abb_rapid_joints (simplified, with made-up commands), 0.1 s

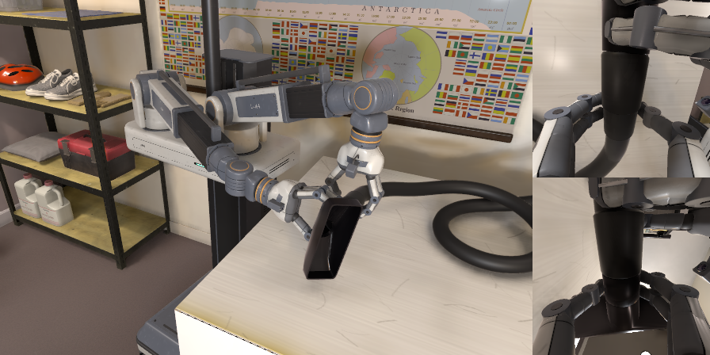R joints -64 84 201 90 -25 -98, 321 632 122, 1 99 -10, -9 10 99, 37, tips 0 -26 144, 12 27 146, -12 27 146. L joints 70 106 107 2 -111 26, 228 626 116, 0 -8 -100, 9 -99 8, 39, tips 0 27 145, 12 -28 147, -12 -29 146. Torso joints 703. Camera 946 895 558, -74 -50 -45, -57 82 1
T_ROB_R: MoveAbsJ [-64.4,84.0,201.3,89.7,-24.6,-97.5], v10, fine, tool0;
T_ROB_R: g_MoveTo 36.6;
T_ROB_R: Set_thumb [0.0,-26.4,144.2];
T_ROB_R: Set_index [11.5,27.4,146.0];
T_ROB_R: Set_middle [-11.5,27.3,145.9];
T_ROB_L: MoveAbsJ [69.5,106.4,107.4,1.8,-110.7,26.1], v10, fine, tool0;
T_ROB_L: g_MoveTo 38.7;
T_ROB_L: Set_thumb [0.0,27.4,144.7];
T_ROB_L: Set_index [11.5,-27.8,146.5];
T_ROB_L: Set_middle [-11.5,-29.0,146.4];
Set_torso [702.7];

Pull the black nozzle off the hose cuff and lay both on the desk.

T_ROB_R: MoveAbsJ [-64.1,84.1,203.5,89.5,-25.0,-97.3], v100, fine, tool0;
T_ROB_R: g_MoveTo 21.6;
T_ROB_R: Set_thumb [0.0,10.5,125.3];
T_ROB_R: Set_index [11.5,-4.5,134.0];
T_ROB_R: Set_middle [-11.5,-3.6,134.0];
T_ROB_L: MoveAbsJ [69.6,106.4,107.5,2.0,-110.8,27.1], v10, fine, tool0;
T_ROB_L: g_MoveTo 23.7;
T_ROB_L: Set_thumb [0.0,-10.8,125.2];
T_ROB_L: Set_index [11.5,5.1,133.6];
T_ROB_L: Set_middle [-11.5,5.2,133.6];
